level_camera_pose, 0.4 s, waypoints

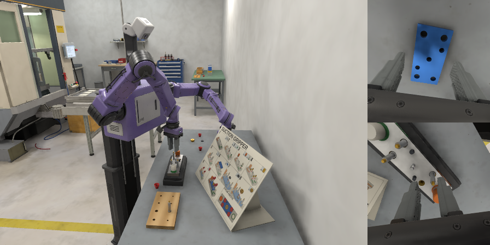R -65 559 1152, 0 100 0, -81 0 59, 30. L 235 650 1291, 0 100 0, 61 0 -79, 76. Base. Camera 689, -1 34 94, 100 2 0
R484640538500600500419500559030 L559662573500600500561500421076 B500500500

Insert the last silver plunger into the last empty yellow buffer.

R483639499500600500426500568030
